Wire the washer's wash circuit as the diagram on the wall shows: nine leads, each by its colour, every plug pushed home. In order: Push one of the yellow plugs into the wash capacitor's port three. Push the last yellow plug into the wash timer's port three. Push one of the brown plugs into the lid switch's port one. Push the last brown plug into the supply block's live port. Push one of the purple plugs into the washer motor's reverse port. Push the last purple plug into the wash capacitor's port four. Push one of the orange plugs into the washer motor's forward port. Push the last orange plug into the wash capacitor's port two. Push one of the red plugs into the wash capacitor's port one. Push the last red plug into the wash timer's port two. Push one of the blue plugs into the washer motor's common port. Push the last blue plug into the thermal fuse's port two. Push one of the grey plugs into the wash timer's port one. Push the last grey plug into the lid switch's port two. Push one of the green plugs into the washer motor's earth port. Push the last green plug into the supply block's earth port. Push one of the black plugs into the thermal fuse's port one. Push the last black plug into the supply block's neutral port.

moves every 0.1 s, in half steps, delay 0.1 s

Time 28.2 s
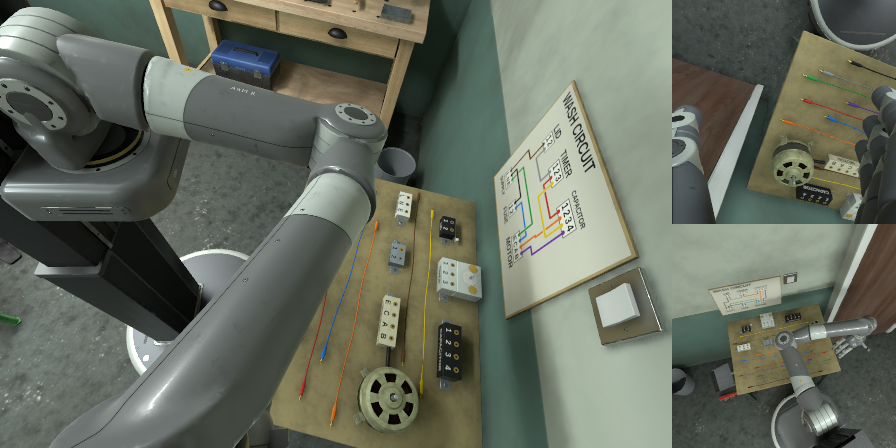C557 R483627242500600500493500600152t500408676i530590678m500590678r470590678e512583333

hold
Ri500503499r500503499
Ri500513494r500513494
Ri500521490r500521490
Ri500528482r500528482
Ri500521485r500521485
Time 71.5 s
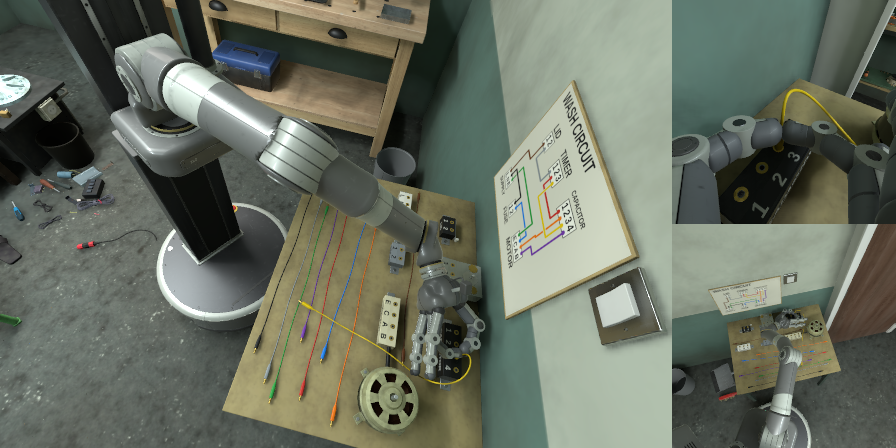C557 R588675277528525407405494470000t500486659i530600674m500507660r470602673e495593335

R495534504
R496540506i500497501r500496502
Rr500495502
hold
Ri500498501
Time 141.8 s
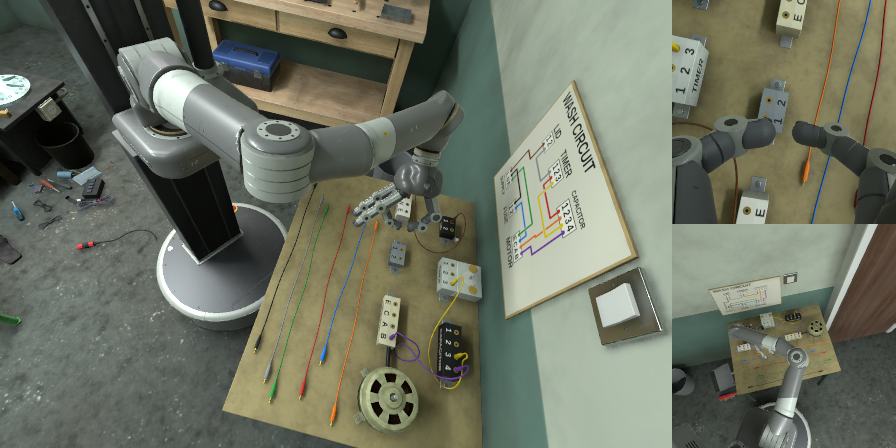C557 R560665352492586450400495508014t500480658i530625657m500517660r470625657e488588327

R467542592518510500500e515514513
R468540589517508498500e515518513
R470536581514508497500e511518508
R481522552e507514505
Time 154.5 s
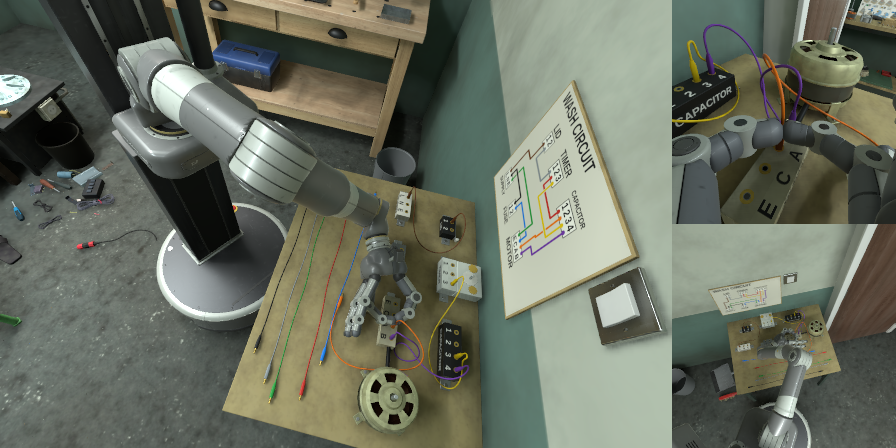C557 R553678294519522404403493479000t500487659i530605671m500507661r470606671e486587325

R498496505t500493499i500518487m500510499r500516489
Rt500492499i500516488m500512500r500514490
Rt500493499i500509493m500511501r500509493
R499500498t500496500m500505501
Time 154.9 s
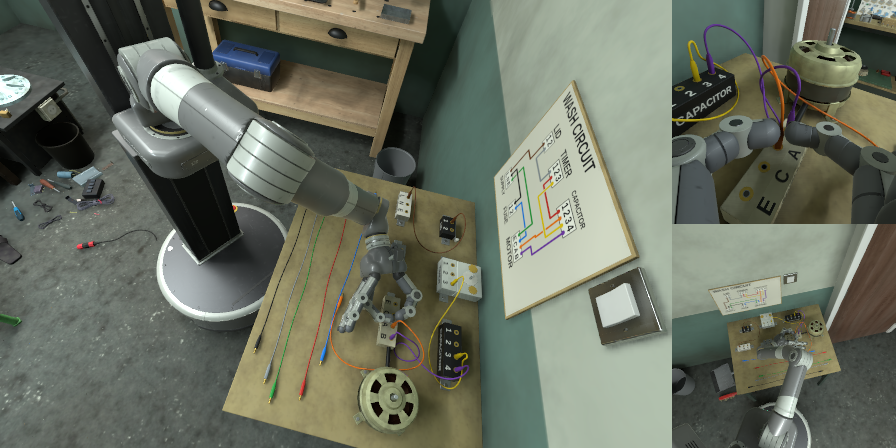C557 R553678295519522404403493478007t500483658i530621660m500513659r470621661e486587326

Rt500499500i500501499
R499496503t500501500m500499500r500502498
R494480521504500500500
R492460537510500502500
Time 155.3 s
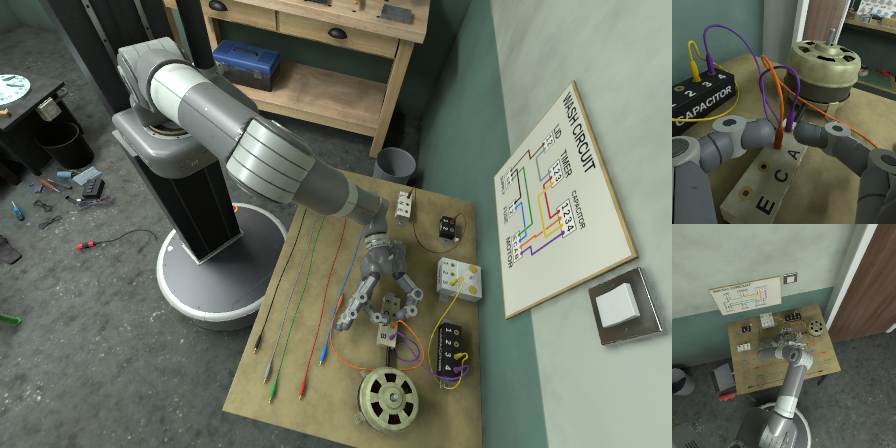C557 R553677295519522404403493479016t500479658i530624657m500518660r470623658e486587326

R484444541518500505500e471436494
R480438536525500506500e450426484
R468454526530498508500e435432476
R459474522535496508500e422446467
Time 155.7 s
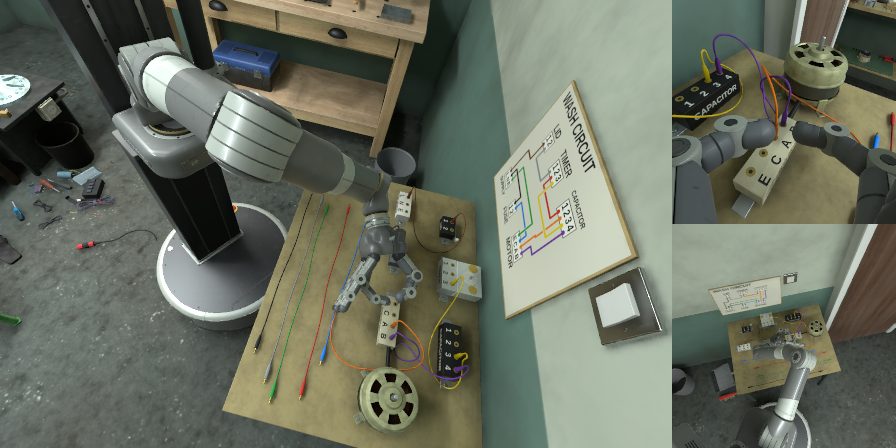C557 R550667303519535408403493477014t500480658i530625657m500518660r470623659e479574324

R456484519537494508500e414456464
R456484519537494511500e412462465
R457484521537494511500e409470469
R457486521537494511500e408478471
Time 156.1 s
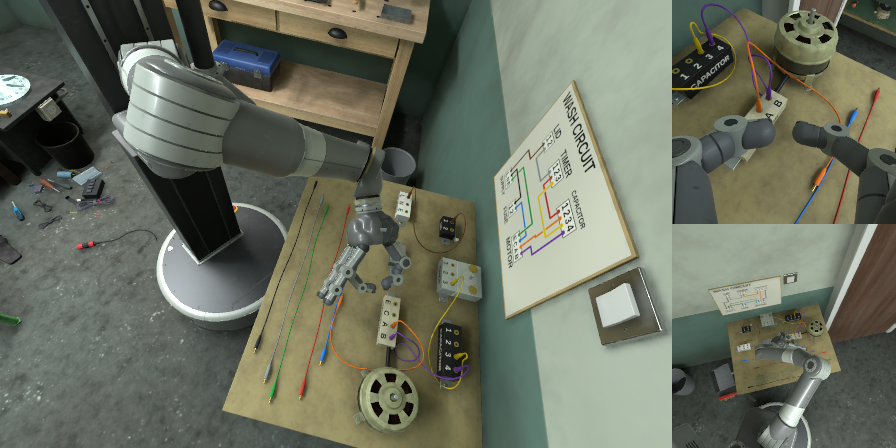C557 R539662309519562424405493470014t500480658i530625657m500518660r470623659e456561316

R455486517537494511500
R455484517537492511500
R456486519537492513500e414498478
R455486517536494514500e422506480
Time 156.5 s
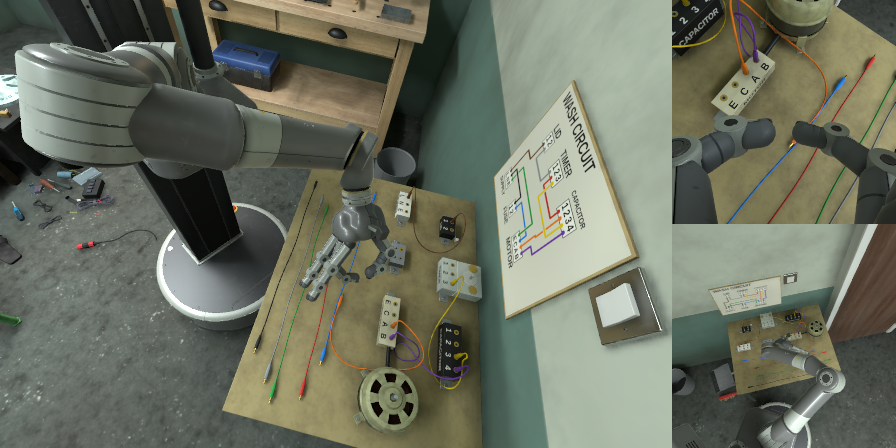C557 R530659313517579442407494464014t500480658i530625657m500518660r470623659e442558312

R455488517536494514500e428510484
R456488519536492514500e436512487
R458486518536492516500e446514489
R460488517534494515500e455516491
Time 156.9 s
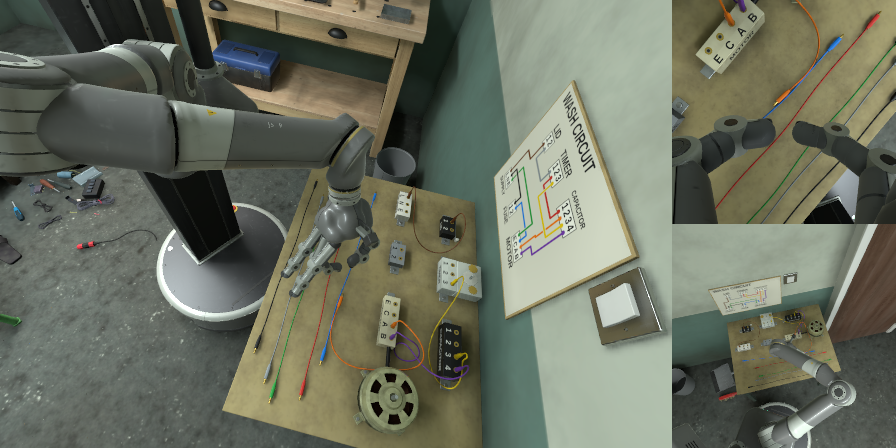C557 R520656318511593465410494457014t500480658i530625657m500518660r470623659e426560308

R477492511522498509500
hold
hold
R500502500
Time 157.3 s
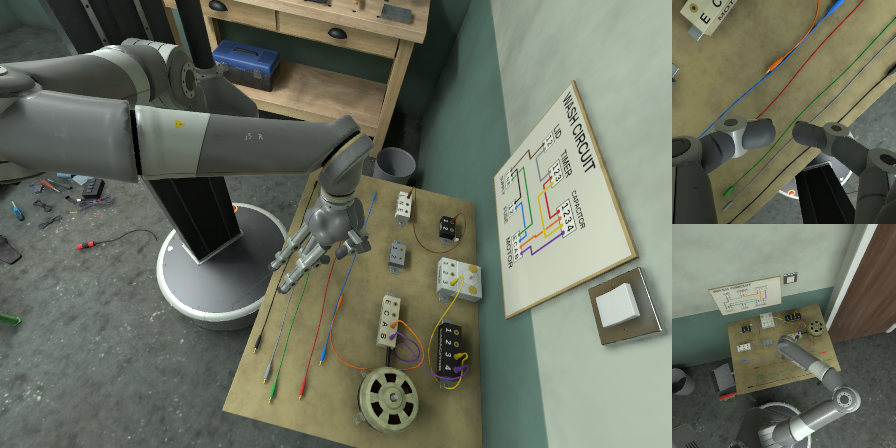C557 R515654321505598481411495454014t500480658i530625657m500518660r470623659e420562307

hold
hold
R506528486499516503500
R511554472499530503500e540514496
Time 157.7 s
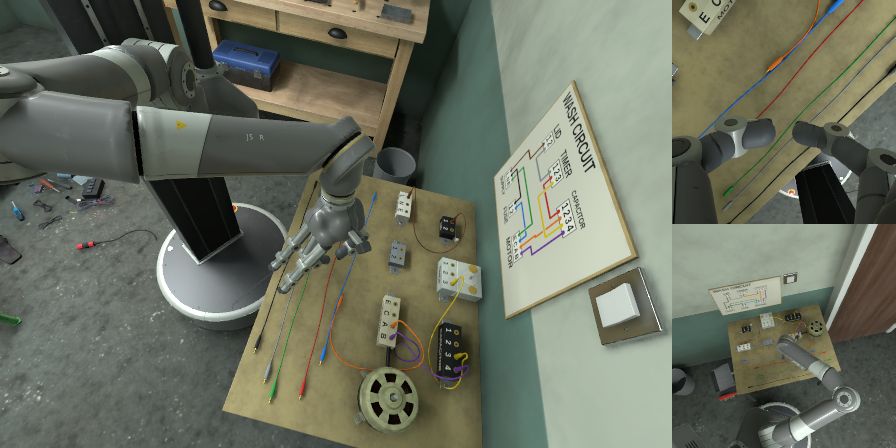C557 R515655321504598481410495456014t500480658i530625657m500518660r470623659e422562307

R516562468499536503500e543522492
R514560469499538503500e546524493
R513560472499536503500e544524494
R515562471501536502500e542528495
